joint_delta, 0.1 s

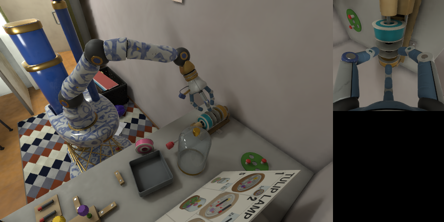R joints -28 37 25 70 -46 53 -77, 609 391 101, 59 9 -80, -66 62 -42, 47, tips 0 -31 146, 27 16 146, -27 16 146. Torso joints 287. Camera 863 -148 611, -50 53 -69, 73 68 -1

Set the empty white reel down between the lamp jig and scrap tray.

R503512494505494482505499i500500500m500500500
